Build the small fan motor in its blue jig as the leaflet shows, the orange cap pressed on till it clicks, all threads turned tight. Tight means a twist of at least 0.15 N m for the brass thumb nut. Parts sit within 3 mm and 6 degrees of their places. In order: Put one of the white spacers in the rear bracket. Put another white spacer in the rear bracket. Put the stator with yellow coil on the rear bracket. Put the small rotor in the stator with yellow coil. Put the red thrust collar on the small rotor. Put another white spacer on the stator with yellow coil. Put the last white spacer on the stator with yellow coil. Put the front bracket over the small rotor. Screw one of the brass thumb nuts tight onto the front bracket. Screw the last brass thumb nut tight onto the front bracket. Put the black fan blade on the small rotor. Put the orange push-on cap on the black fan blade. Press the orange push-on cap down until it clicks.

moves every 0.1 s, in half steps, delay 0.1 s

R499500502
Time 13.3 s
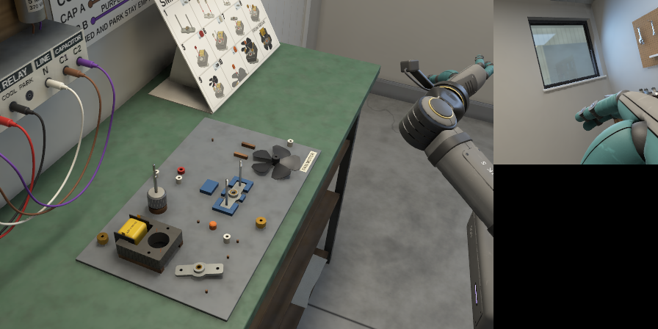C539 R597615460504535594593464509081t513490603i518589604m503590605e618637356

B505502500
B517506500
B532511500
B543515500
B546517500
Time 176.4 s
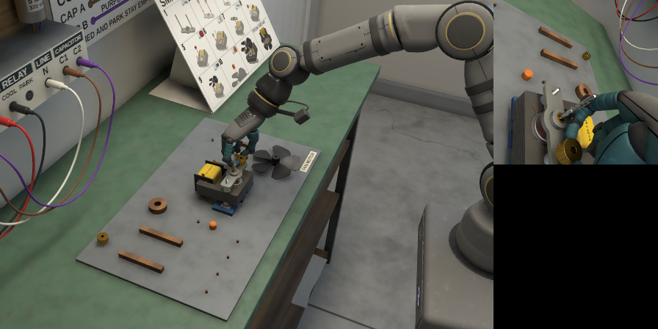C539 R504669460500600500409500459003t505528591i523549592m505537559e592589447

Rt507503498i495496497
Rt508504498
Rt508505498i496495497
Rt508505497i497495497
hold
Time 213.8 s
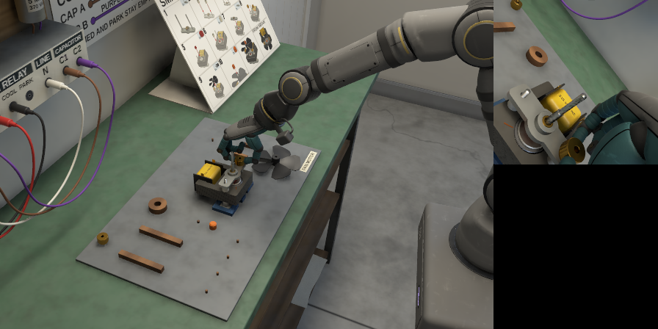C539 R504670460500600499403500525007t515524590i515552592m505536559e591582431

R502500499502538499500m500500497
R502500499500544500500
R501500502500546500500
R501500502500548500500m500500498
R501500502502548499500
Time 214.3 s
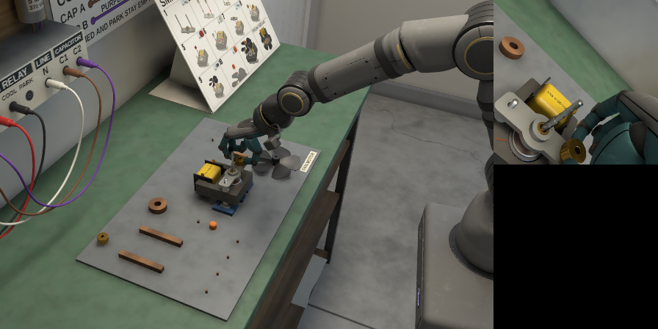C539 R504670460500600499414500552007t512525591i516552592m505536555e588582421

R502500501502548499500
R502500501500546500500t506517490m500501499
R502500501500546500500
R502500501500548500500
R502500501502548499500
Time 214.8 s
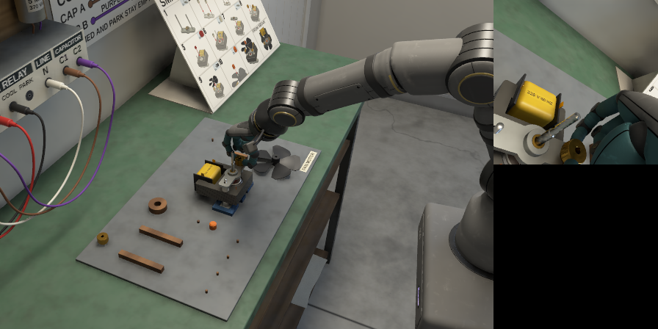C539 R504670460499600499435500576007t511525591i516552592m505537553e583584409

R502500501502548499500
R502500501500546500500
R502500501500538500500
Rt508517490m500501499
R501500502499510498500
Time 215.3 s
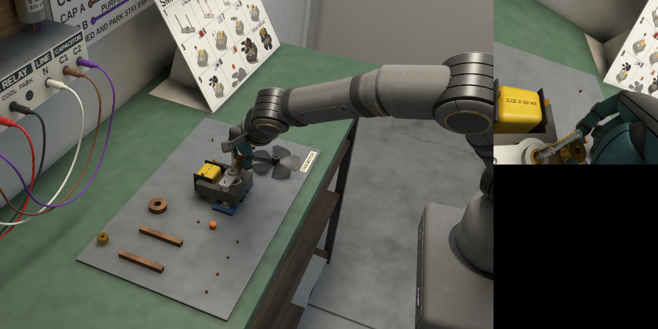C539 R504670460499600500465500594007t511525591i516552592m505537553e577590400

hold
hold
hold
Rt505509496i501490495
Rt499500500i500499500
Rt500499500i500501500
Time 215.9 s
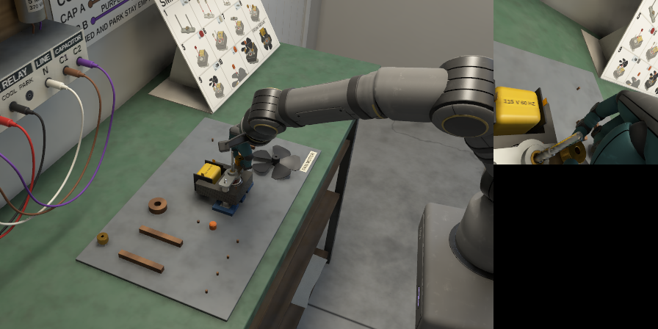C539 R504670460500600500469500595008t511525591i516552592m505538552e577591399

Rt499498500i499502500
Rt500497500i500502500
Rt500497500i500503500
Rt501493500i499507499m500499504
Rt502496500i498506499m500499505
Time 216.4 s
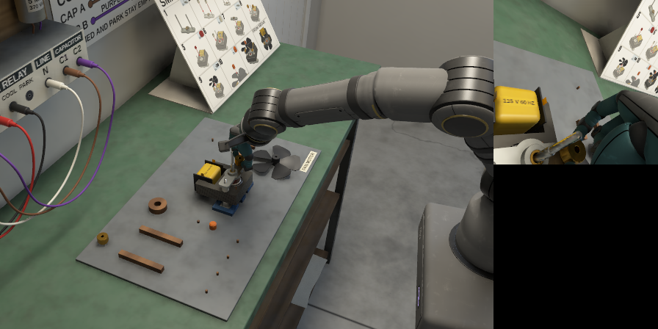C539 R504670460500600500470500595012t510522591i516555593m505538552e576591399

Rt503499500
Ri499501500m500500505
Rm500500505
Rm500499504
hold
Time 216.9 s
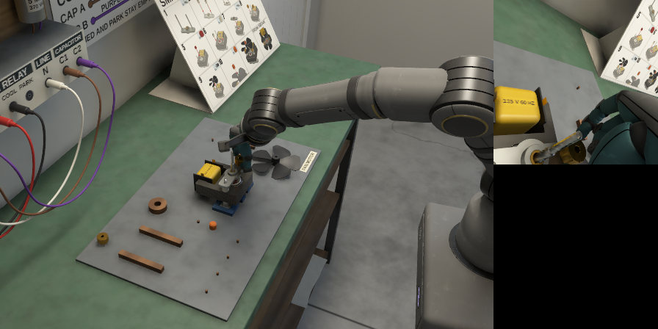C539 R504670460500600500470500595017t513519591i514560592m505537560e576591399

Rm500500501
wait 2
R501500502500484500500
R501500502500468500500
R501498502500456500500
R501498502501454502500
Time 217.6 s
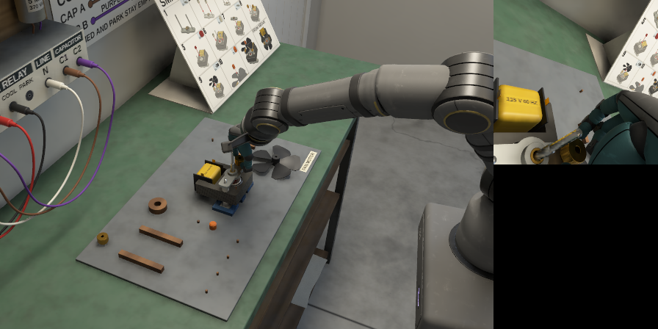C539 R504670460500600500465500594017t514519591i514560592m505537562e578590401

R501498502500454500500
R501500502498454501500
R501500502498454501500
R498500501498454501500
R498500501500454500500
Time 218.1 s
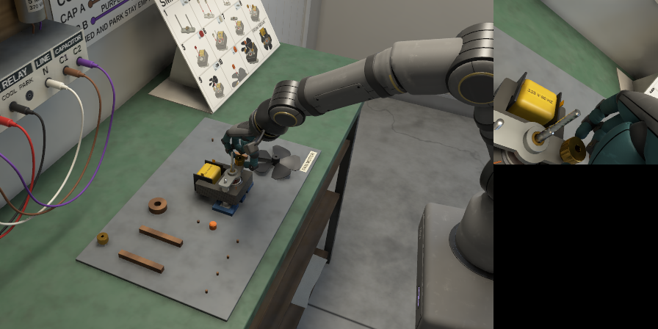C539 R504670460500600500431500573017t514519591i514560592m505537562e583584410

R498498501500454500500
R501498502498454501500
R501498502498454501500
R501498502498454501500
R498498501501456502500
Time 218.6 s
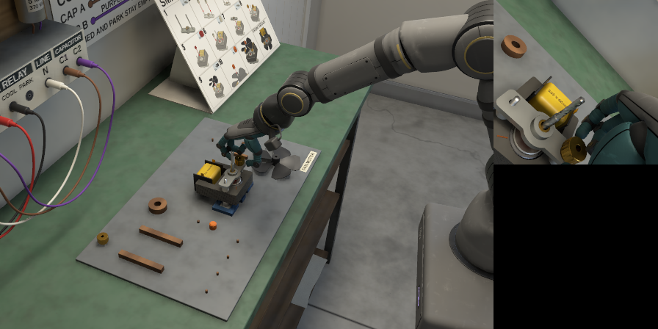C539 R504670460500600500410501544017t514519591i514560592m505537562e589582423

R498498501501470502500
hold
hold
hold
hold
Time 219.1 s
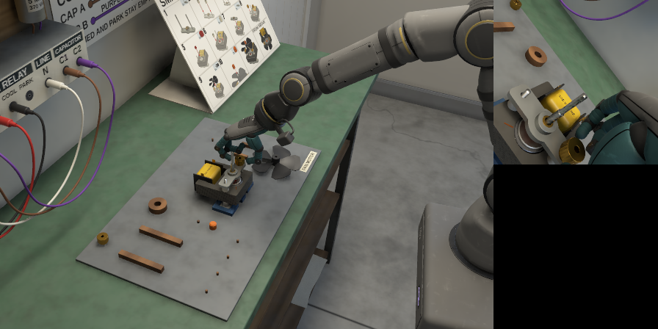C539 R504670460500600500403500525017t514519591i514560592m505537562e591582430

Rt501505500i500495500
hold
Ri500495500
Ri501495500
Rt500497500i501495500
Ri501495500
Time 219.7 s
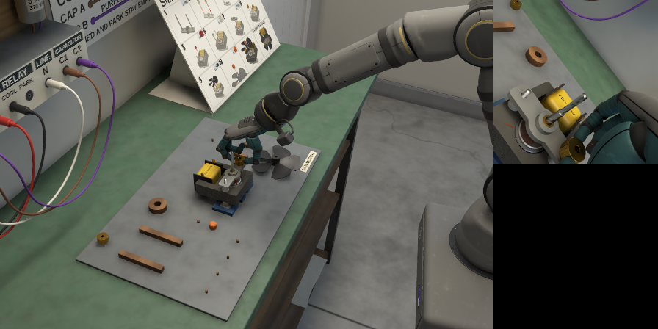C539 R504670460500600500403500525010t514523591i514555592m505537562e591582430

Rt500502498i500496498
Rt501510496i502491494m500500498
Rt502517492i503485490m500500497
Rt502516493i503485490
Rt502518492i503483490m500500497
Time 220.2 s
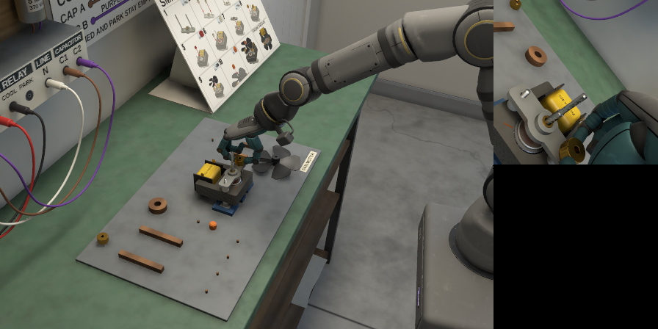C539 R504670461500600500403500525008t515524590i515552591m505537561e591582431

Ri503482489
R500500500499508498500m500500497
R500502500499522498500t502517491
R502502499500536500500
R502502499500542500500m500500498
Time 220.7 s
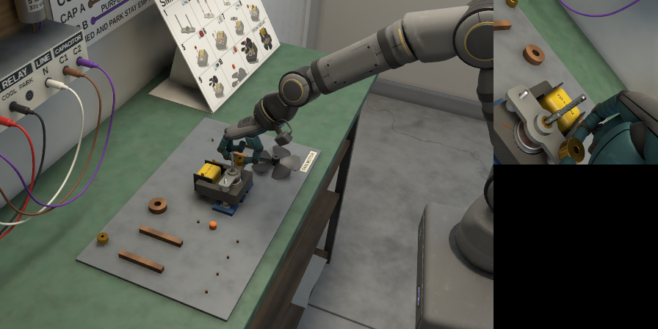C539 R504670461500600500404500528008t514524591i516552592m505537557e591582429

R502502499500544500500
R502502501500546500500
R502502501502546499500m500500498
R502502501502546499500
R501500502502538499500
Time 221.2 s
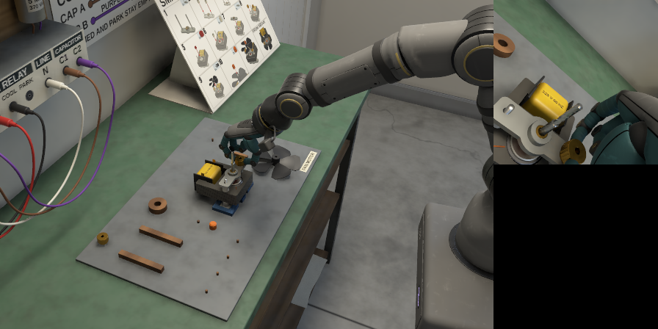C539 R504670460500600499418500557007t510525590i516552592m506537555e586582417

R501500502500524500500t508517491m500501499
hold
hold
hold
R502500501502518499500
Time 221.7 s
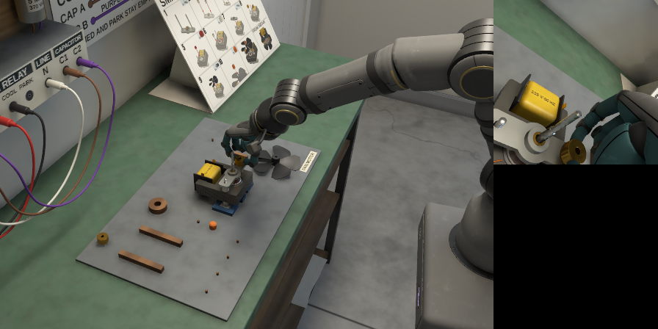C539 R504670460500600500430500572007t509525590i516552592m506538553e584584411

R502500501502534499500t510517490
R500500500500544500500
R500500500500544500500
R498500499500532500500
hold
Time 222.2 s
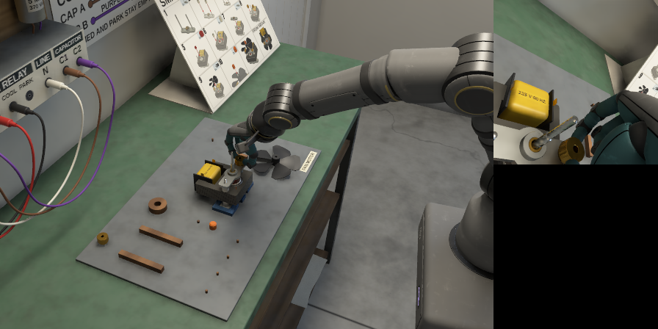C539 R504670461500600500445500584007t510525590i516552592m506538553e580587404

R498500499
hold
hold
R498500499500512500500
R498500499500522500500t510517490
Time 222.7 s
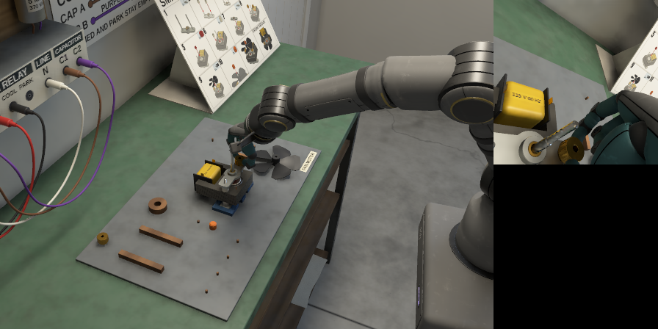C539 R504670460500600500454500589007t510525590i516552592m506538553e579588403

R498500499500530500500
R498500499500530500500
R498500499500522500500
hold
hold
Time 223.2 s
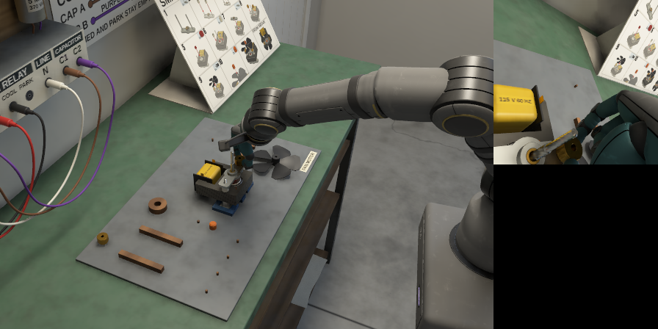C539 R505669461500600500472500596007t511525591i516551592m506538553e576591399

Rt511518490i503483490
hold
R498500501
hold
Rt510518489i504485490
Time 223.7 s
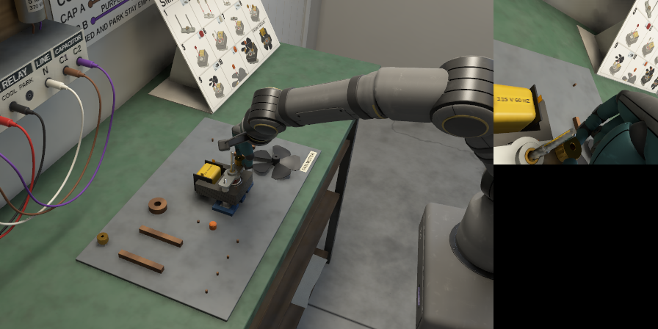C539 R505669461500600500472500596007t513525591i515551592m506538553e576591399

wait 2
Rt506512494i502490494
Rt501503499i500497499
Rt500499500i500501500
Rt500498500
Rt501497500i500502500
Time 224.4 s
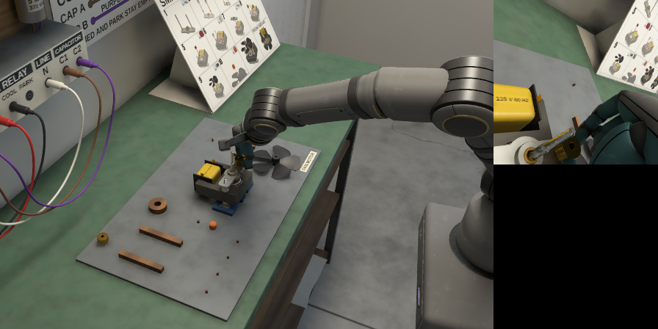C539 R505669461500600500472500596008t513524591i515552592m506538553e576591399

Rt501497500i500502500
Rt500493500i499508499m500499502
Rt500495500i499509499m500500505
Rt500498499i499506499m500500505
Rt501501500i500501500m500500505
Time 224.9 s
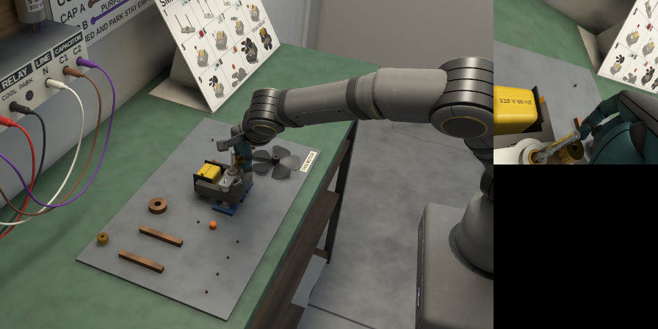C539 R505670460500600500472500596019t513517591i514560591m506537556e576591399

Rm500500504
Rm500499504
hold
hold
R498500501500486500500m500500501
R496500499500472500500
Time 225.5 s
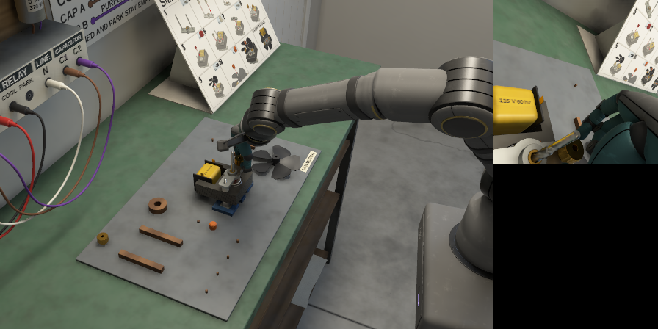C539 R505670460500600500472500596017t514519591i514560591m505537562e576591399

R496500499500460500500
R498500501500458500500
R501500502500458500500
R501500502498458501500
R501500502498458501500
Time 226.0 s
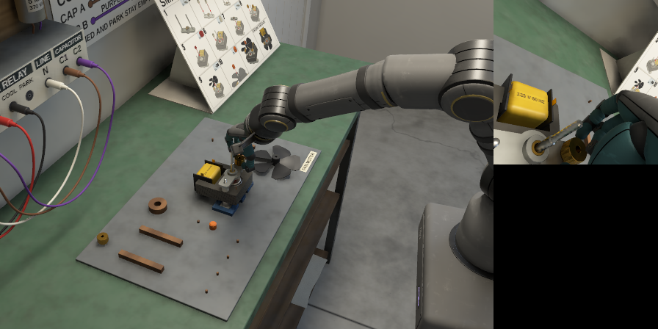C539 R504670460500600500448500585017t514519591i514560591m505537562e580587404

R501498502498460501500
R501498502500460500500
R501500502498460501500
R501500502498458501500
R499498502498458501500
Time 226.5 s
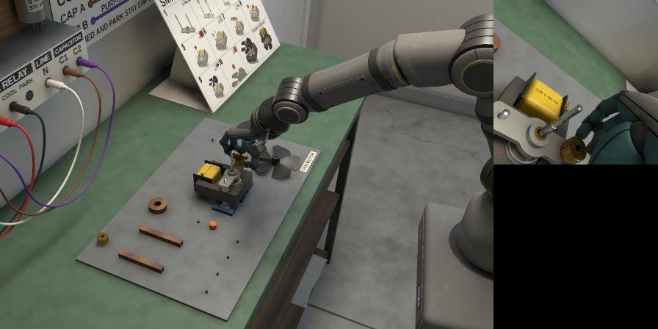C539 R504670460501600500423500564017t514519591i514560591m505537562e585583414

R498498501501458502500
R500498500501458502500
R500500500498458501500
R501498502498460501500
R499498502498472501500
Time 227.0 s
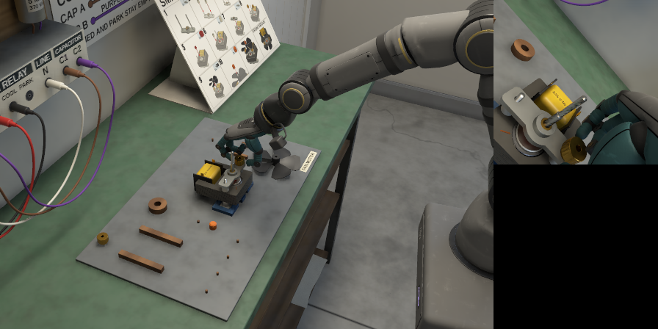C539 R504670460500600500408500539017t514519591i514560591m505537562e590581426

hold
hold
hold
hold
Rt500505499i500495500
hold
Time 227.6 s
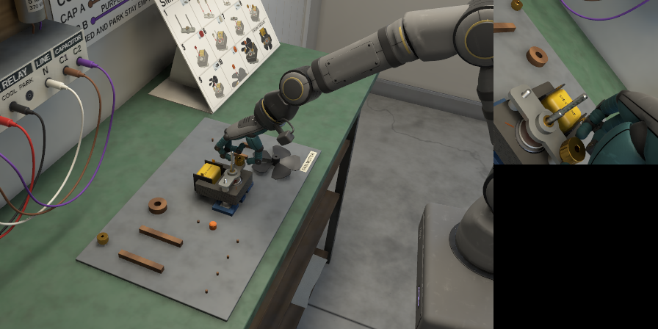C539 R504670460500600500403500524017t514519591i514560591m505537562e591582431

Rt500504500i500495500
Ri501495500
Rt501501500i501495500
Rt500502500i500499500
Rt500501499i500497498
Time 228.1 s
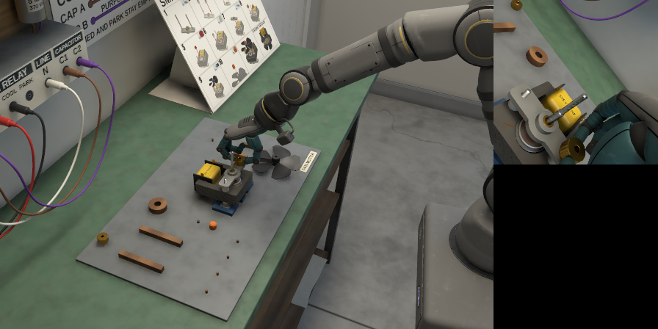C539 R504670460500600499403500525009t514523591i515554592m506537562e591582431

Rt501508496i502490495m500500498
Rt501514493i503484491m500500497
Rt502516492i504484490
Rt502517492i503482490m500500497
Rm500500497
R500500500500510500500
R502502499500524500500t502518491m500500497
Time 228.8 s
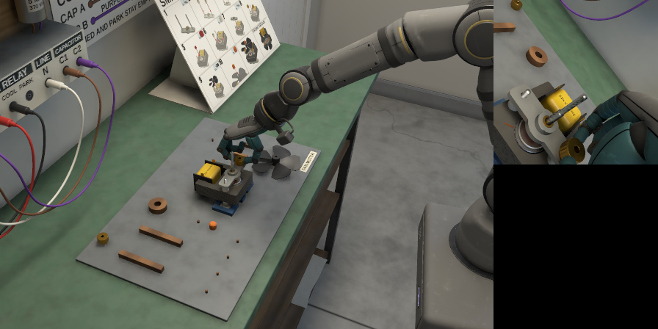C539 R504670460500600499403500525007t514525590i515552592m506537558e591582431

R502502499500538500500
R502502499500544500500
R501502502500548500500m500500498
R501502502500548500500
R501502502501548498500
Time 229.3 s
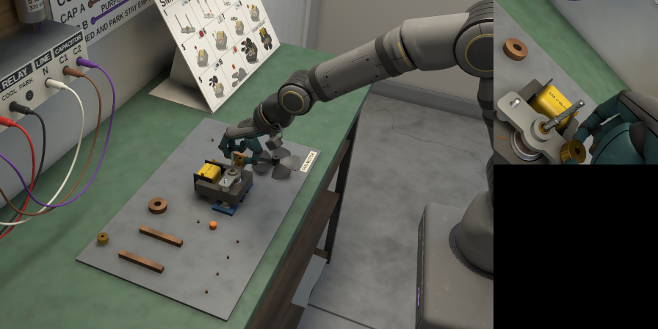C539 R504670460500600499411500545007t511525591i515552592m506537555e588581421

R502502501501548498500t508518491m500501499
R503500503502548499500
R503500503500548500500
R503500503500540500500
hold
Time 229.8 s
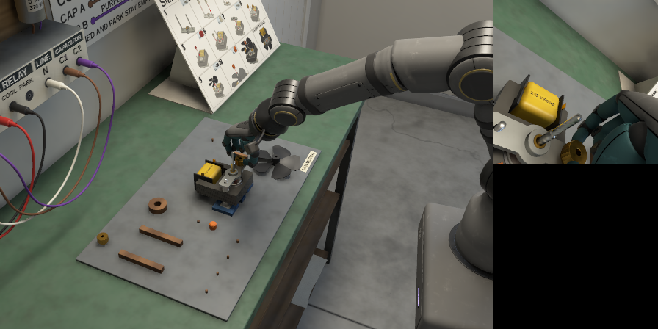C539 R504670460499600499435500576007t509525591i515552592m506538553e583584409

R503500503502512499500
hold
Rt510518490
hold
hold
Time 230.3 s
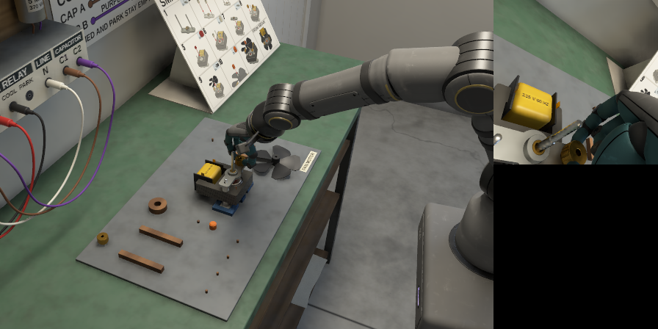C539 R504669460499600500444500583007t508525591i515552592m506538553e581586406

Rt507512494i502488493
Rt502503499i501497499
Rt500499500i500501500
Rt500498500i500502500
Rt499497501i499502500
Rt499497501i499502500
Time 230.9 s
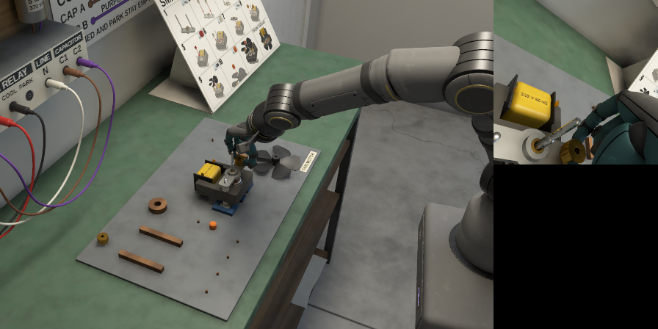C539 R504669460499600500444500583009t508524591i515553592m506538553e581586405

Rt501494500i499507499m500499502
Rt504497499m500500505
Rt505498499i500504499m500500505
Ri500501500m500500505
Rt503500500m500500504
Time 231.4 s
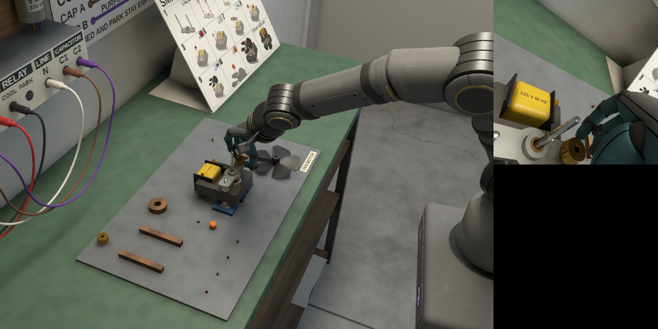C539 R504670460500600500444500583018t511519591i514560591m506537557e581586405

Rm500499504
hold
hold
R500482500
R500462500
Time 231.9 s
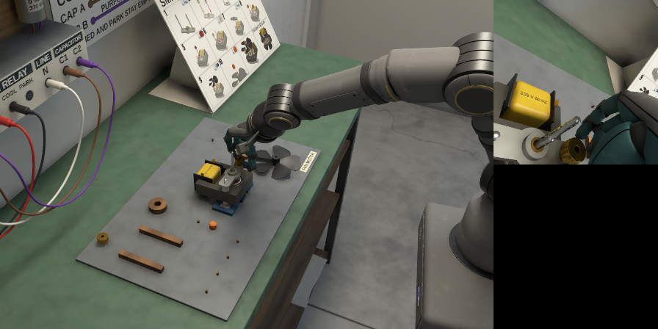C539 R504670460500600500444500583017t514518591i514560592m506536562e581586405

R504436499
R508422500
R517422495
R523432494
R521450492
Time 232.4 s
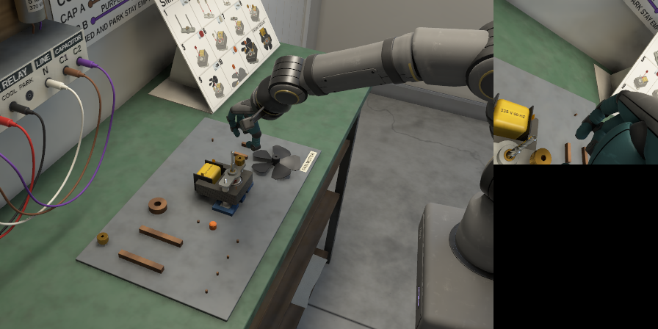C539 R505656460499600500444500583017t514518591i514560592m506536562e588582407

R515466496
R508482498
hold
hold
hold
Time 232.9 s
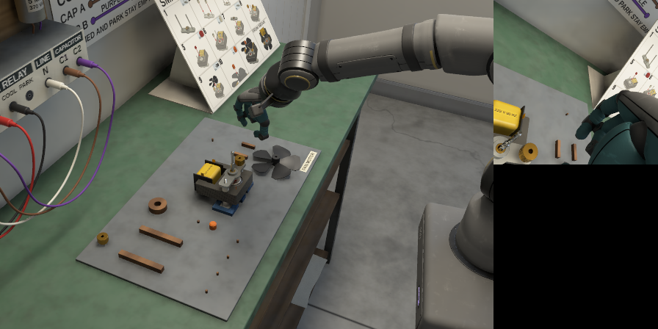C539 R509649458499600500444500583017t514518591i514560592m506536562e594579408

B502504500
B507515500
B513529500
B518541500
B521545500
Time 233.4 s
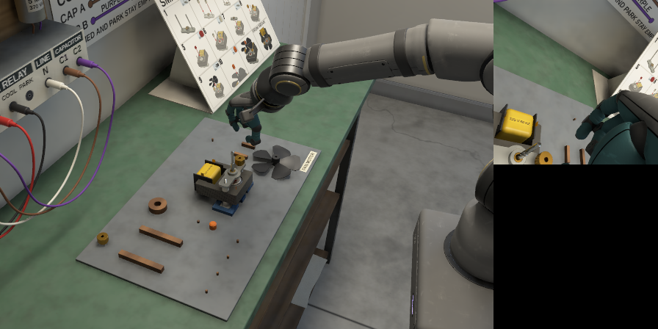C539 R505649454499600500444500583017t514518591i514560592m506536562e590579403

B520542501
B515532501
B507517500
hold
hold
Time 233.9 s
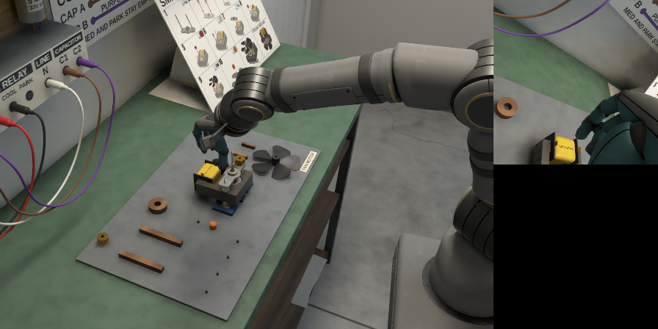C539 R491649437500600500444500583017t514518591i514560592m506536562e577579387

hold
hold
hold
hold
R491504498500494500500t500498500i500502500
R480510495500488500500
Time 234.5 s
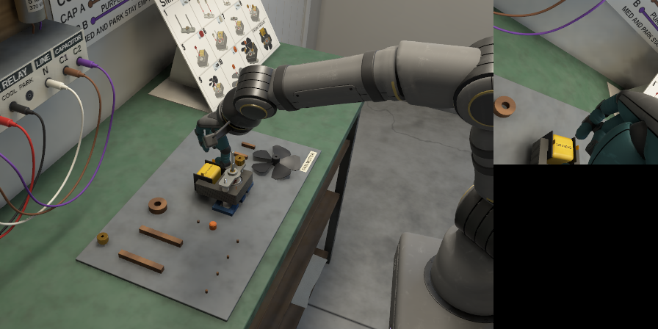C539 R492649438500600500444500583017t514518591i514560592m506536562e577579387

R466518490500478500500
R457524487500472500500
R448528485500466500500
R443532482500462500500
R439534481498460501500
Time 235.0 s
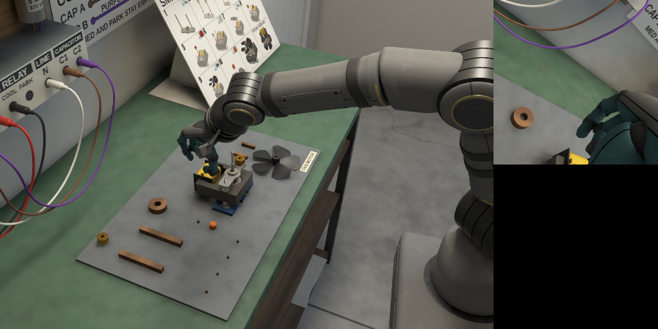C539 R485653436500600500433500574020t514517591i514562592m506536562e572581388

R439534479498458501500
R439532479499458502500
R439532481499458502500
R439534481501458502500
R439534481500458500500
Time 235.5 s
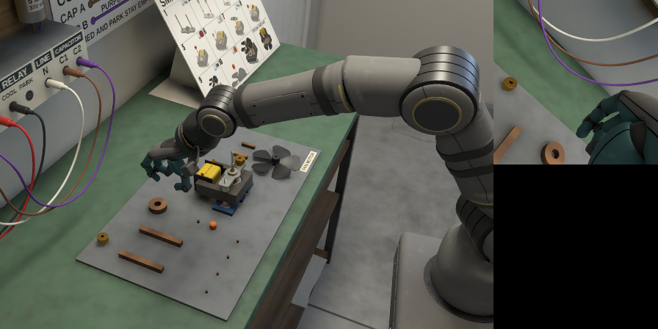C539 R470661431500600500412500547020t514517591i514562592m506536562e563586395

R439534479498458501500
R439532479499460502500
R439532479499460502500
R439532479499458502500
R439534481498458501500
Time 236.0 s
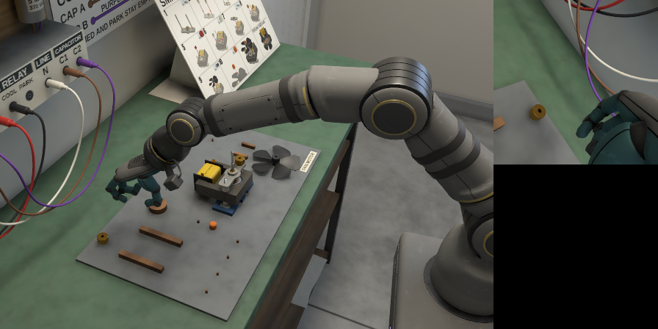C539 R456669427500600500401500517020t514517591i514562592m506536562e553596404

R441532483500460500500
R448528483501466502500
R459522486501472502500
R471516491499480502500
R482510495498488501500
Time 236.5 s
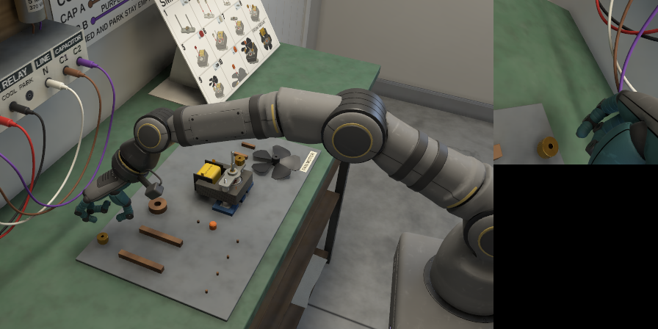C539 R445675423501600500401501490020t514517591i514562592m506536562e544612411

hold
R498502499500498500500
hold
hold
R501498502
R501500502
